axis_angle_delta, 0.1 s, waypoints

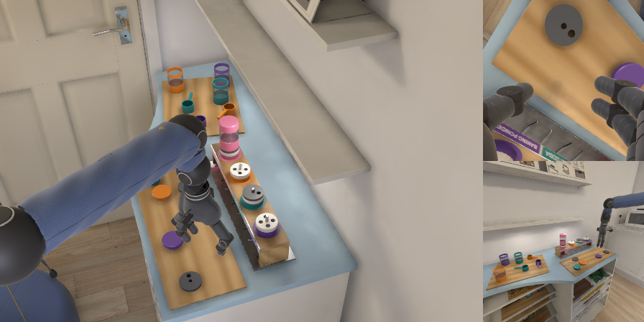R 653 -552 96, 6 5 -100, -52 86 1, 74, tips 0 -49 177, 15 47 178, -15 47 178. Camera 363 -1403 1152, 31 68 -66, 90 -43 -1

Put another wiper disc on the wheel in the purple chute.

position: -2.4 -1.6 -1.3; rotation: -0.24 0.21 -0.95 2.5; gripper: 7.3; thumb: 0.0 0.0 0.0; index: 0.0 0.0 0.0; middle: 0.0 -0.1 0.0
